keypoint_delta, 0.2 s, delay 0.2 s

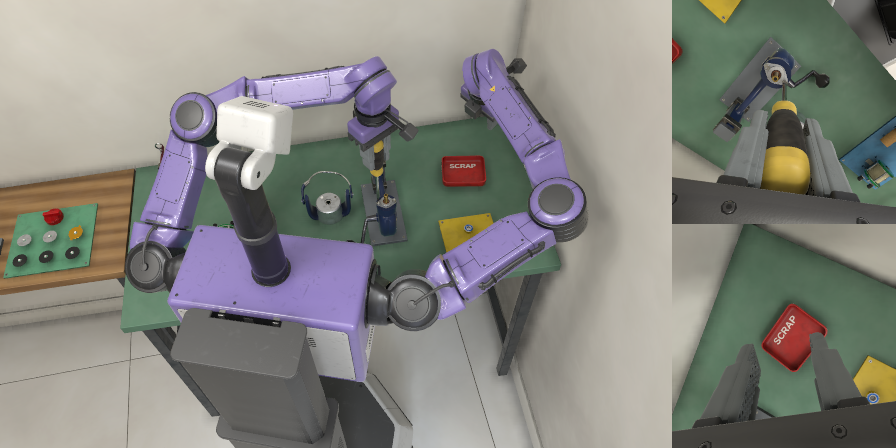R 242 1054 1021, 13 93 33, 67 17 -72, 44. L -10 983 854, 1 100 0, -79 0 -62, 30. Base. Camera 1281, -8 82 57, 100 9 0

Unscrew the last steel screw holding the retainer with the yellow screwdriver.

R500500500 L500508499522500521479500480 B500500500
